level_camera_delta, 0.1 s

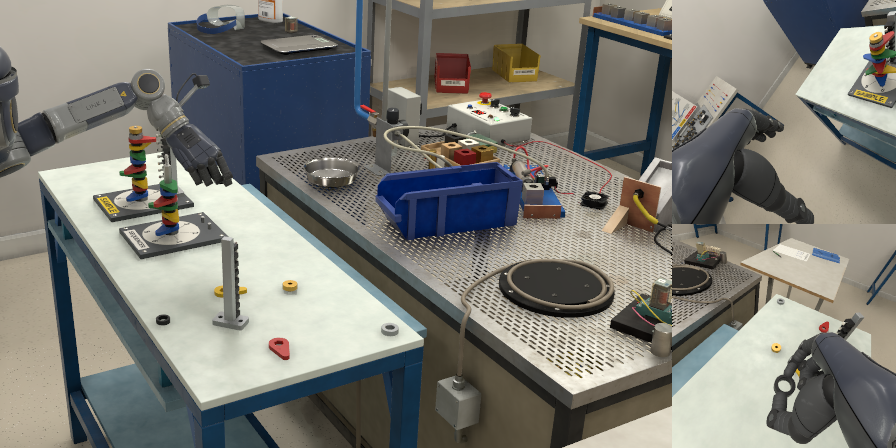R -219 710 1753, 34 91 23, 58 -1 -81, 11, tips 18 28 107, 18 64 108, 6 44 64, -10 43 58, -22 41 52. L -727 544 1794, 0 100 0, 5 0 -100, 96, tips 15 12 123, 21 -106 124, 4 -106 125, -13 -107 122, -28 -104 102. Base. Camera 886, 1 41 91, 100 -2 0

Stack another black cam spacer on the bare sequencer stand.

R463489533500495501497t499501499i500497499m500500503r500499502l501499502 L500500500500500500500 B500500500
